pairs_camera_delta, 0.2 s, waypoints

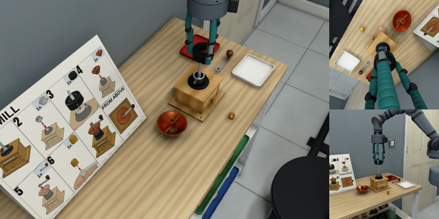R 106 -161 925, 2 61 79, -69 58 -43, 57. Camera 864, -1 -61 -80

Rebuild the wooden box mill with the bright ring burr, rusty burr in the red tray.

position x=-4 y=+3 z=+23 rotation rx=+0.5 ry=-1.5 rz=-2.0 grip=-9
